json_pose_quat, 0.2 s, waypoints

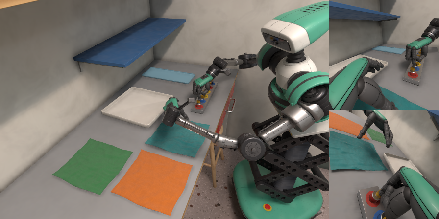R 480 -139 74, 14 18 -97, 88 44 21, 0, tips 21 44 80, 18 48 125, 6 44 74, -10 40 66, -22 39 59. L 581 34 115, -40 -54 -74, -45 82 -35, 96, tips 15 12 123, 21 -106 124, 4 -106 125, -12 -107 122, -28 -104 102. Base. Camera 582 979 760, 7 -82 -56, -100 -5 -5
{"right": {"position": [0.480, -0.139, 0.074], "rotation": [0.013, 0.519, 0.847, 0.116], "gripper": 0.000, "thumb": [0.021, 0.044, 0.080], "index": [0.018, 0.048, 0.125], "middle": [0.006, 0.044, 0.074], "ring": [-0.010, 0.040, 0.066], "little": [-0.022, 0.039, 0.059]}, "left": {"position": [0.581, 0.034, 0.115], "rotation": [0.267, 0.176, -0.916, 0.242], "gripper": 0.096, "thumb": [0.015, 0.012, 0.123], "index": [0.021, -0.106, 0.124], "middle": [0.004, -0.106, 0.125], "ring": [-0.012, -0.107, 0.122], "little": [-0.028, -0.104, 0.102]}, "base": [0.000, 0.000, 0.000]}

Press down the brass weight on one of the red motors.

{"right": {"position": [0.480, -0.139, 0.071], "index": [0.017, 0.049, 0.125], "ring": [-0.010, 0.040, 0.067]}}
